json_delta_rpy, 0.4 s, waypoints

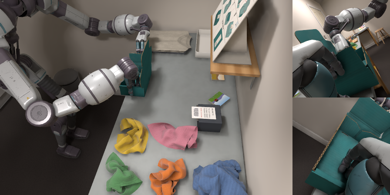R 686 -46 826, 0 -11 -99, 2 99 -11, 50, tips 21 21 153, 30 94 154, 6 89 154. L 681 207 888, 7 -53 -85, -13 84 -53, 50, tips 21 -23 153, 30 -93 155, 5 -93 155. Base. Camera 1023 -957 1728, -19 68 -71, 98 21 -7

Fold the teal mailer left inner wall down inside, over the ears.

{"right": {"position": {"x": -0.2, "y": -2.3, "z": -13.6}, "rotation": {"roll": -1.7, "pitch": 0.0, "yaw": 0.0}, "grip": 0.28, "thumb": {"thumb_x": 0.1, "thumb_y": 9.2, "thumb_z": -1.2}, "index": {"index_x": 0.1, "index_y": -4.2, "index_z": 0.6}, "middle": {"middle_x": 0.0, "middle_y": 1.6, "middle_z": 0.7}}, "left": {"position": {"x": 5.0, "y": -57.1, "z": -6.6}, "rotation": {"roll": -2.4, "pitch": -0.2, "yaw": -3.6}, "grip": 0.43, "thumb": {"thumb_x": -0.2, "thumb_y": -0.4, "thumb_z": 0.0}, "index": {"index_x": 0.0, "index_y": -0.2, "index_z": 0.0}, "middle": {"middle_x": 0.5, "middle_y": -0.6, "middle_z": -0.2}}, "base": {"forward": 0.0, "left": 0.1, "turn_left": 0.0}}
